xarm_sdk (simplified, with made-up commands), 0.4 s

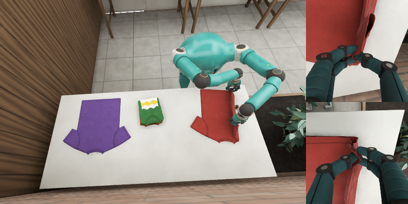R 298 201 861, 2 27 -96, 1 96 27, 0, tips 0 -6 143, 12 7 145, -12 7 144. L 588 127 915, 2 20 -98, 1 98 20, 0, tips 0 3 141, 12 -7 144, -12 -7 144. Base. Camera 888 -434 1963, -43 -1 -90, 6 100 -4
right.set_servo_cartesian([297.9, 200.5, 860.9, 164.6, 0.7, 179.3])
right.set_gripper_position(0)
right.move_thumb(0.0, -6.3, 142.8)
right.move_index(11.5, 7.3, 144.9)
right.move_middle(-11.5, 7.3, 144.3)
left.set_servo_cartesian([588.1, 126.8, 915.1, 168.5, 1.0, 179.2])
left.set_gripper_position(0)
left.move_thumb(0.0, 3.2, 140.6)
left.move_index(11.5, -6.5, 143.7)
left.move_middle(-11.5, -6.9, 144.0)
base.move(0.0, 0.0, 0.0)

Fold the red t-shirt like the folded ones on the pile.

right.set_servo_cartesian([296.7, 191.9, 853.1, 160.1, 0.7, 179.3])
right.move_thumb(0.0, -0.1, 139.7)
right.move_index(11.5, 1.0, 142.5)
right.move_middle(-11.5, 1.9, 142.3)
left.set_servo_cartesian([584.6, 101.2, 891.8, 164.9, 1.1, 179.1])
left.move_thumb(0.0, -17.6, 127.3)
left.move_index(11.5, 12.3, 133.6)
left.move_middle(-11.5, 12.1, 133.6)
